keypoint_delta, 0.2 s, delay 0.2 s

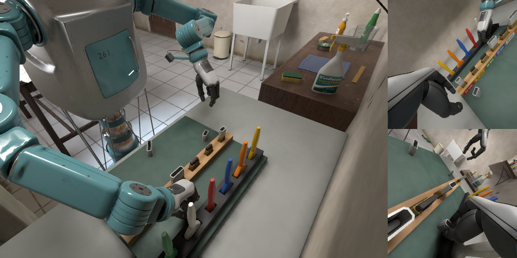R -31 515 256, 18 98 -4, 57 -7 82, 3, tips 15 33 124, 16 57 125, 7 44 72. L 36 404 600, 0 100 0, -65 0 76, 14, tips 15 -26 124, 15 -68 125, 6 -43 74. Base. Camera 562, -2 67 75, 100 3 0

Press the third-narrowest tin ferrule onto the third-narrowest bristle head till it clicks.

R497472503503499503498500496t502516495i503485494m500500496 L500500500497500504503500497t500500500i500500500m500500500
